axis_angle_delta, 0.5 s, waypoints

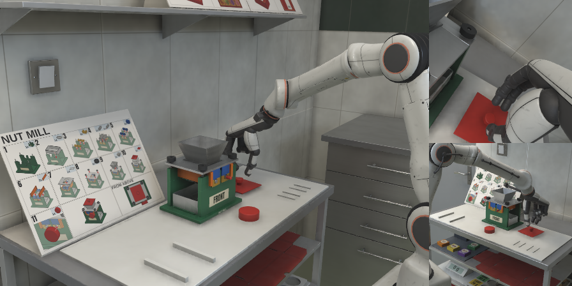R 707 -80 75, 2 1 -100, 100 9 2, 36, tips 22 36 176, 34 93 178, 9 94 178, -14 57 94, -30 55 84. Base. Camera -190 907 530, 69 -67 -27, -69 -72 2

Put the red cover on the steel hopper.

position: 0.0 0.1 -0.7; rotation: -0.60 -0.78 -0.18 0.4; gripper: 2.3; thumb: 0.0 0.8 -0.1; index: 0.0 -0.2 0.0; middle: 0.0 -0.2 0.0; ring: 0.0 0.1 -0.1; little: 0.0 0.0 -0.1
base: 0.0 0.0 0.0
